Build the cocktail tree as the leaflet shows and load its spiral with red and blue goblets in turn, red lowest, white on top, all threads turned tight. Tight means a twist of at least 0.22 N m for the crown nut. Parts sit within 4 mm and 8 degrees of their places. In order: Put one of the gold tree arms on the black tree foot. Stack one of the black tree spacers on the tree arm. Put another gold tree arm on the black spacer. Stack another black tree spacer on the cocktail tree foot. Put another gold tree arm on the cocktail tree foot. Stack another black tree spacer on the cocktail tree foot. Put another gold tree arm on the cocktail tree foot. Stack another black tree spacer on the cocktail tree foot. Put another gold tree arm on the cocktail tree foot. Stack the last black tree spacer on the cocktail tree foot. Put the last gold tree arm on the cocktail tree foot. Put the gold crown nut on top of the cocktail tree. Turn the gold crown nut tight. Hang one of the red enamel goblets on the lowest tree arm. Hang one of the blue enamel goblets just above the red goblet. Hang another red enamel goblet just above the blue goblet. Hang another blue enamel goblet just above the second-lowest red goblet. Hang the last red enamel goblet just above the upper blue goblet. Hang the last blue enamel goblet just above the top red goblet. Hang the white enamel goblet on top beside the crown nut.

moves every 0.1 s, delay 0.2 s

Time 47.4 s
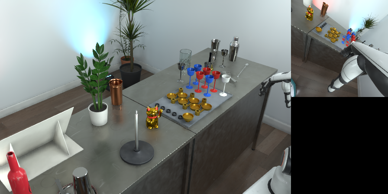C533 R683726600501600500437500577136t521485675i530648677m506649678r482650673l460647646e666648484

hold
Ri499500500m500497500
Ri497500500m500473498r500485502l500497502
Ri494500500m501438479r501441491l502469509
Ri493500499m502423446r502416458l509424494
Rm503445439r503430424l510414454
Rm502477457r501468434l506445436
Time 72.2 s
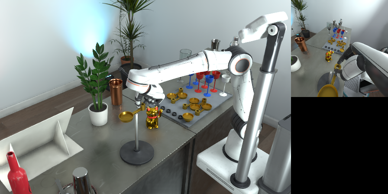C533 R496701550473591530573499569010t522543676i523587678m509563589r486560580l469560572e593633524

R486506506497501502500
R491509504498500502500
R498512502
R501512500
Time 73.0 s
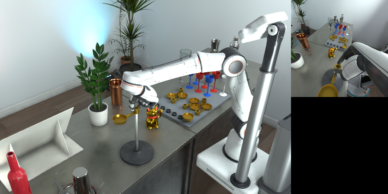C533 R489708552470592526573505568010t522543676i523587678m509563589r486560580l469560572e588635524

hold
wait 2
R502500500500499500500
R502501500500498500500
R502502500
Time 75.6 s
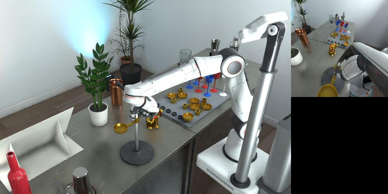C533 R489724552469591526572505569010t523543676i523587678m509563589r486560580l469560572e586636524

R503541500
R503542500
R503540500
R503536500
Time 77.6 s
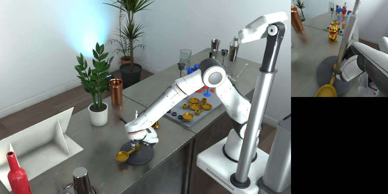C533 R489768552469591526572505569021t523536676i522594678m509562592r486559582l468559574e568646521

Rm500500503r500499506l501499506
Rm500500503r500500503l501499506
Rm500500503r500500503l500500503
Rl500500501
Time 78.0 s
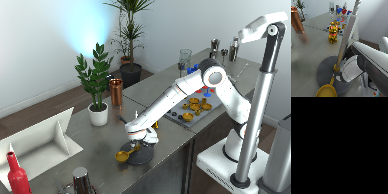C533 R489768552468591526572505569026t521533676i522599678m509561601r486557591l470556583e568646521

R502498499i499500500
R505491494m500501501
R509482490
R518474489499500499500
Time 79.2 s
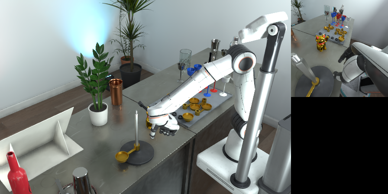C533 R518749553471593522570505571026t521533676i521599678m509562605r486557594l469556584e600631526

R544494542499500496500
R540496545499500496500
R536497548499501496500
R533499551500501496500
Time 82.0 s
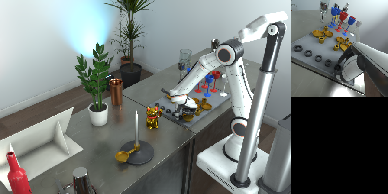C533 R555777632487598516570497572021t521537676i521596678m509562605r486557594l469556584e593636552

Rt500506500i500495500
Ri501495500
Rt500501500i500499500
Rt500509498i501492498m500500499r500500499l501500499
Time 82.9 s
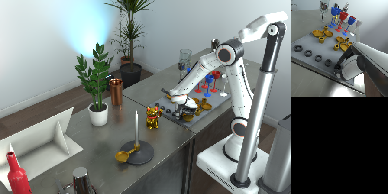C533 R555777632486598516570498572011t522542677i522588678m509562601r486557590l470556581e593636552

R498472497t501512497i502488496m500500496r500501496l500501497
R495466493t501510498i501490498m500500496r500501496l500500497
R488460487t501511497i501489497m500500496r499501496l500500497
R483457481t501513496i502487496m500500496r499501496l500501497
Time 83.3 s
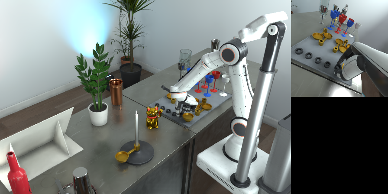C533 R555770632487598517570497572011t521542677i522588678m509562596r486557586l470558577e597634548

R478456476500499500500t502515496i503484495m500501496l500501497
R474457472500498500500t502518495i503483494r500502498l500501498
R472458468499497500500t502520495i503481494m500502498
R471460467499496500500t502522494i503479493r500502499
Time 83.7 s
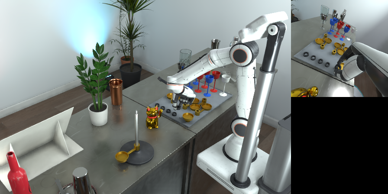C533 R548752624487598518570497572012t521542676i522588678m510562591r486558581l469559574e606631538

R470463466499496500500r499502499
R469465465498496500500
R468465464498495500500
R468467463499495500500
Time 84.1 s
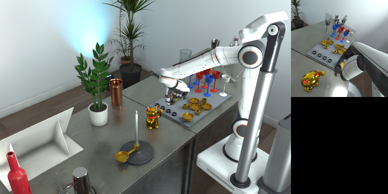C533 R536734610486597518566496575012t522542676i522587678m510564589r486560580l469559572e611630533

R468468462499495500500
R467471462499495500500
R466472461499495501500
R466473460499495501500
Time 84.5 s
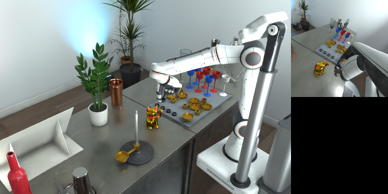C533 R522720593486598516562496579012t522542676i522587678m510564589r485561579l469559572e611630531

R467475459499496500500
R466477459499496500500
R466482460499496501500
R468486461498497501500
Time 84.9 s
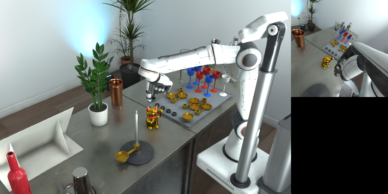C533 R507708575485598515557496582012t522542676i522587678m510564589r485561579l469559572e604631530

R473492465
R477499471499498501500
R484508480
R492512489
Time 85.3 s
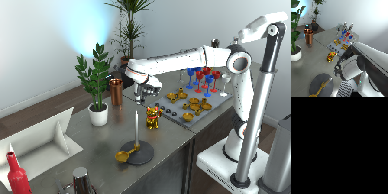C533 R493702559484598514554496584012t522542676i522587678m510564589r485561579l469559572e593633527

R498509496
Rt503522494
Rt503519495i502483495
Rt502512497i501489497r500501499
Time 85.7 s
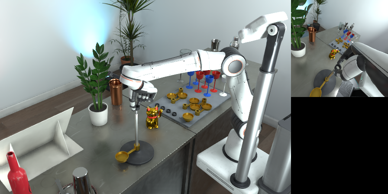C533 R488706553484598514553497585012t522542676i522587678m510564589r485561579l469559572e588635525

R501500501t502510498i501491498
R500503501499500500500
R499506502498500500500t501510498
R499508502i501489497
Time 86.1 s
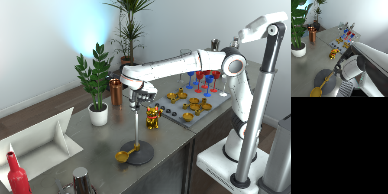C533 R488706553483598513552497585013t523542677i522588678m510564589r486561579l469559572e588635525

R501509501
R502509500
R502507500
hold
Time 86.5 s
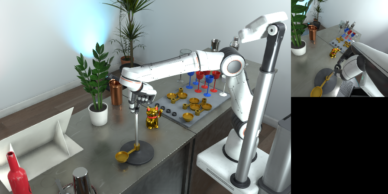C533 R488710553484598512552499585013t523542677i522588678m510564589r486561579l469559572e587635525

hold
hold
R501499500
R501500499
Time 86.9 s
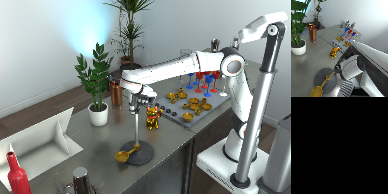C533 R488712553483598512552499585013t523542677i522588678m510564589r486561579l469559572e587635525

R501502499500500499500
R501503500
R501504500
R502505500t500509498i502489497
R502505500
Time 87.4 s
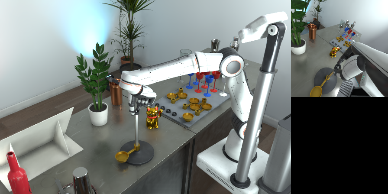C533 R488713552484598512552498585013t523542677i522588678m510564589r486561579l469559572e586636525

R501504500
R501501500
hold
hold
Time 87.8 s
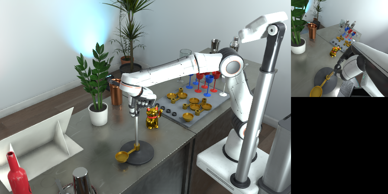C533 R488715553484598512552498585013t523542677i522588678m510564589r486561579l469559572e586636525

R502504500501500502500
R502509500502500504500
R503511499503500506500
R504509499505500507500t500512497i502487496
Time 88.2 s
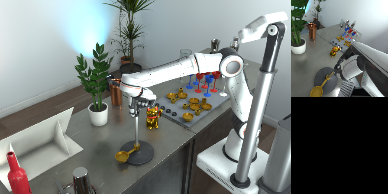C533 R488717553483598513552498585013t522542677i522588678m510564589r486561579l469559572e587636525

R505510498506500509500t500514496i502485495
R504513499506500510500t500516496i502483495
R504524499504500508500t501514496i502486495
R503536500502500504500t501516496i502484495
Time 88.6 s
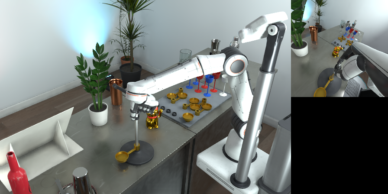C533 R488722552471594520552498585012t522542677i522588678m510564589r486561579l469559572e591634524

R502544500t501514497i502486496
R501544500t502516496i503484495
R502542501t502518495i503482494
R503539501t502520494i503479493
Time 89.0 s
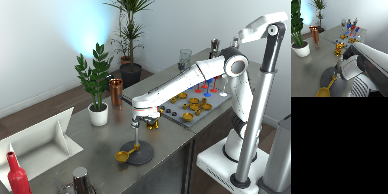C533 R488735552466591523553498585012t521542677i522588678m510564589r486561579l469559572e588635523

R503536500t502520494i503479493
R502531500t501520494
R503525500
R503520500
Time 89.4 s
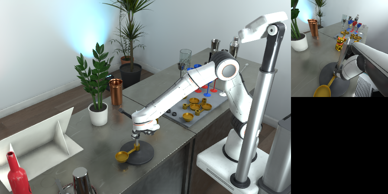C533 R488753552466591523553498585011t523544677i522587678m510564589r486561579l469559572e580639522

R503515500500500500500
R502511500t500515496i502484495
R502505500t500505499i501495499
Rt500499500i500501500
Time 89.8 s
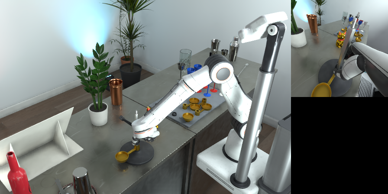C533 R488763552466591523552498585011t524544677i523587678m510564589r486561579l469559572e574642521

Rt500499500i500501500
Rt500499500i500502500
Rt499498500
Rt499495500i499506500m500499502r500499502l500499502
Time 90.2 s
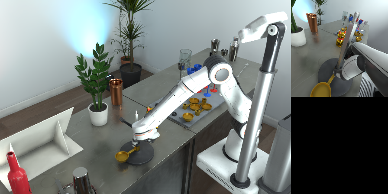C533 R488764552466591523552498585014t524541677i523589678m510564589r486561579l469559572e574642521

Rt498492500i499509500m499501505
Rt498494500m499499508r500497508l501497507
Rt498498500i499504500m500498507r500498505l501499505
Rm500499505r500498509l502497505
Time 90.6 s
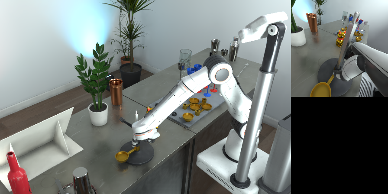C533 R488764552466591523552498585024t523535677i522597678m509564592r486560581l468558574e574642521

Rm500498506r500499507l501498504
Rm500498506r500499506l501498504
Rm500499505r500500503
Rm500501503l500501502
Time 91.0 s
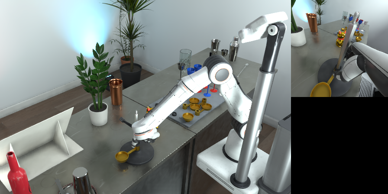C533 R488764552466591523552498585025t521534677i521599678m509562599r486557591l470555581e574642521

hold
Rm500501502l500501501
R503499499
R510496495
R519492491
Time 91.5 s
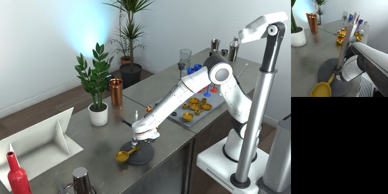C533 R488764552466591523552498585025t521534677i521599678m509561605r486557593l469555584e574642521

R530489497
R539488507
R546488520
R548488529
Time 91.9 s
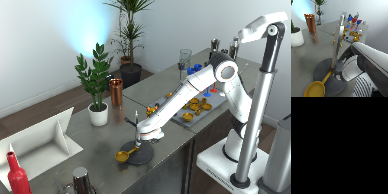C533 R495761550466591523552498585025t521534677i521599678m509562605r486557593l469555584e581639521

R547487536500503499500
R544487539500506500500
R541488543501509500500
R538488545502512500500
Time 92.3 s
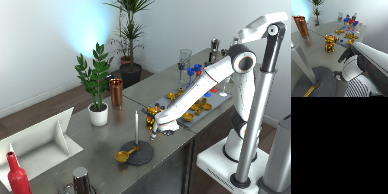C533 R518756564465591523554499584025t521534677i521599678m509562606r486557593l469555584e604630527

R535487547502514500500
R533487549502515500500
R530487551503516501500
R528488551503516501500
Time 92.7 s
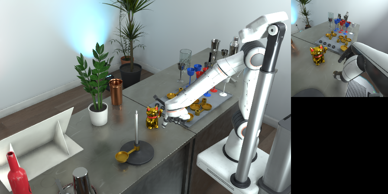C533 R534750584468591529567500574025t521534677i521599678m509562606r486557594l469555584e615629529

R525488552503517501500
R523488554503518500500
R521488555503518500500
R520489555504518500500
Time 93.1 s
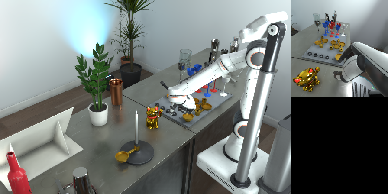C533 R545746604473589536580501560025t521534677i521599678m509562606r486557594l469555584e616629530

R518489557504519500500
R516490558504519500500
R514492559504518500500
R512493558504517500500
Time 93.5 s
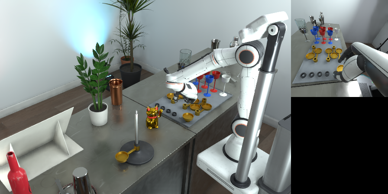C533 R555740631484588545594500533025t521534677i521599678m509562606r486557594l469555584e605631540

R511494560503517500500
R510495561503517500500
R508498561504516500500
R507500561504515500500
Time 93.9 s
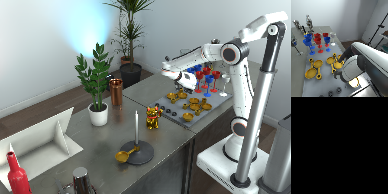C533 R561737657496587549600500508025t521534677i521599678m509562606r486557594l469555584e594638556

R505504560503513500500
R504508560503512500500
R503513556503510500500
R502518551503507500500
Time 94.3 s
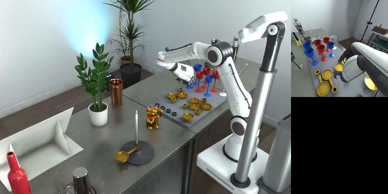C533 R564737680506586551599500488025t521534677i521599678m509562606r486557594l469555584e586648572

R500525546503504500500
R500534541502501500500
R499539530
R500538518
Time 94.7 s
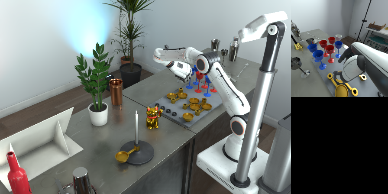C533 R565745703513585551597500475025t521534677i521599678m509562606r486557594l469555584e578669590

R499531509
R499523503
R499514500
hold
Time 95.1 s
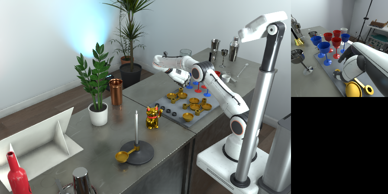C533 R565761713514584552597499475025t521534677i521599678m509562606r486557594l469555584e576684598

R500500499
hold
hold
hold
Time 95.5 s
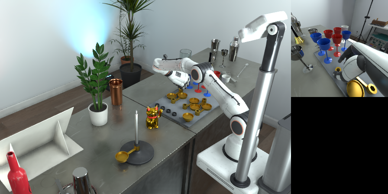C533 R564765713513584553597500476025t521534677i521599678m509562606r486557594l469555584e575685599

hold
R500499498
hold
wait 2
R501508499
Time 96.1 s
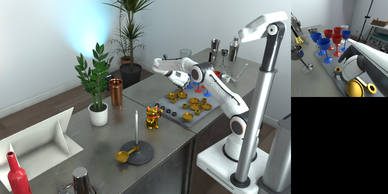C533 R564765713513584553597500476025t521534677i521599678m509562606r486557594l469555584e575685599

R502515499500501500500
R502518499
R501515500t500504500i500497500
R501513499t500506500i500495500
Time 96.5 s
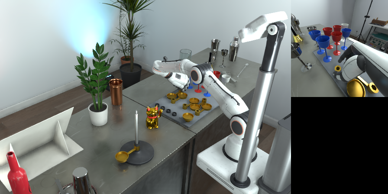C533 R565770713514584552597500475025t521534677i521599678m509562606r486557594l469555584e575687599

R501509499t500506500i500495500
R501504499t500506500i500494500
Rt500505500i500494500
Rt500505500i500494500
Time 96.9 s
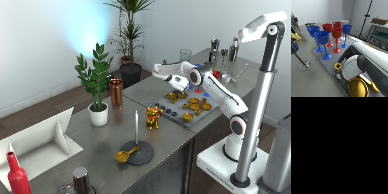C533 R565775713514584553597500475016t521540677i522595678m509562606r486557594l469555584e574690600

Rt500499500i500494500
Rt500510497i501490497m500500498r500500499l501500499
Rt502520494i503481494m500499495r500500496l501501496
Rt503530490i505475490
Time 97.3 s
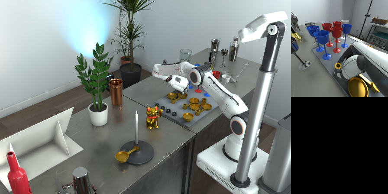C533 R565775713514584553597500475012t521542677i522590679m509562606r486557593l469555584e575690600

Rm500500495r500500496l501501496
R501497499t503529490i504474490m500500495r500500496l501501497
R501490499r500500496l501501497
R500480499m500500496r500501496l500501497
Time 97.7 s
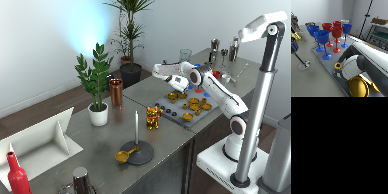C533 R565775713514584553597500475009t522545676i523589678m509561600r486557589l470556580e575691600

R499470497t503528491i504474491m500500496r500501496l500501497
R498463494
R495457488m500500496r499501496l500501497
R491452480500499500500
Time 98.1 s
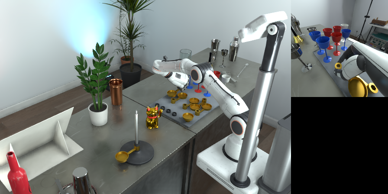C533 R564764712513584553597500475009t521545676i522588678m510561594r486558583l470558575e575684598

R487452470500496500500m500501497r499501497l500501498
R484456463500494500500
R481461457499493499500m499502498r500502499
R480466453499492499500
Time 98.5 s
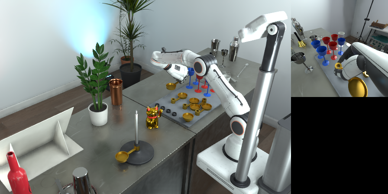C533 R558744700510583554598501481009t521545676i522589678m510562590r486559580l469559573e577666587

R479471450499492500500
R478475449499491500500
R478479448499490500500
R478481448499490500500
